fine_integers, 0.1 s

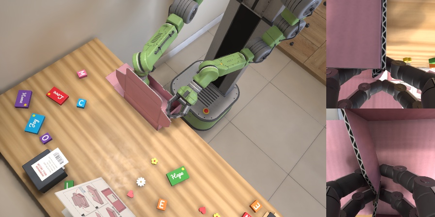R 654 -96 17, 0 -8 -100, 0 100 -8, 0, tips 19 -9 146, 18 5 145, -18 2 144, -18 -12 145. L 647 116 69, 82 1 -57, -1 100 0, 3, tips 18 6 144, 18 -13 143, -18 -2 144, -18 7 145. Base. Camera 1129 355 1140, -40 -23 -89, -70 70 13
65414,-9594,1655,-3,31388,-1229,0,1857,-852,14587,1842,505,14522,-1842,215,14353,-1842,-1164,14531,64693,11599,6937,-86,21812,81,323,1778,649,14387,1842,-1274,14331,-1842,-226,14429,-1842,736,14457,0,0,0

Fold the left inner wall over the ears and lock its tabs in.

65293,-9547,1280,-4,31455,-1187,0,1874,611,13885,1742,-1402,13510,-1942,-995,13739,-1942,542,13800,64740,11380,6193,-101,21857,45,0,1830,-1218,13356,1842,851,13316,-1842,2672,12501,-1842,-2241,12642,7,-3,-3
